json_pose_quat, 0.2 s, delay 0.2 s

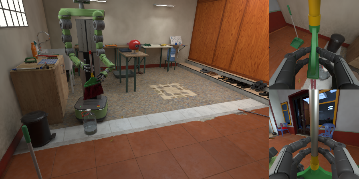R 498 156 902, 73 68 -2, 68 -73 0, 15, tips 18 -14 145, 18 17 146, -18 16 146, -18 -15 145. L 457 200 755, 60 -62 -50, -71 -70 0, 5, tips 18 10 146, 18 -12 146, -18 -20 146, -18 19 146. Base. Camera 2111 526 1347, -92 6 -39, 5 100 2
{"right": {"position": [0.498, 0.156, 0.902], "rotation": [0.256, -0.666, -0.259, -0.651], "gripper": 0.015, "thumb": [0.018, -0.014, 0.145], "index": [0.018, 0.017, 0.146], "middle": [-0.018, 0.016, 0.146], "ring": [-0.018, -0.015, 0.145]}, "left": {"position": [0.457, 0.200, 0.755], "rotation": [0.194, 0.799, -0.336, 0.459], "gripper": 0.005, "thumb": [0.018, 0.010, 0.146], "index": [0.018, -0.012, 0.146], "middle": [-0.018, -0.020, 0.146], "ring": [-0.018, 0.019, 0.146]}, "base": [0.000, 0.000, 0.000]}

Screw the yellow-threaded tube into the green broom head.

{"right": {"position": [0.499, 0.154, 0.904], "rotation": [0.267, -0.659, -0.268, -0.650], "gripper": 0.000, "thumb": [0.018, 0.009, 0.133], "index": [0.018, -0.020, 0.123], "middle": [-0.018, -0.021, 0.124], "ring": [-0.018, 0.018, 0.127]}, "left": {"position": [0.457, 0.200, 0.756], "rotation": [0.193, 0.799, -0.334, 0.462], "gripper": 0.000, "thumb": [0.018, -0.015, 0.131], "index": [0.018, 0.025, 0.120], "middle": [-0.018, 0.015, 0.128], "ring": [-0.018, -0.014, 0.131]}}
